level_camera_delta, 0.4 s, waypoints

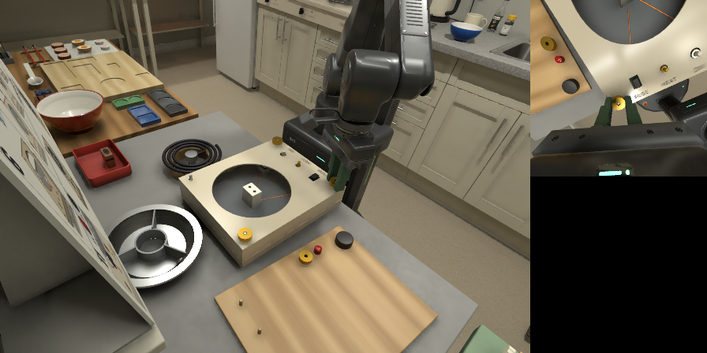R 179 412 486, 0 100 0, -29 0 96, 22. Base. Camera 1345, 5 65 76, 100 -8 0

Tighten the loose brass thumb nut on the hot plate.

R500499500500607500478 B500500500
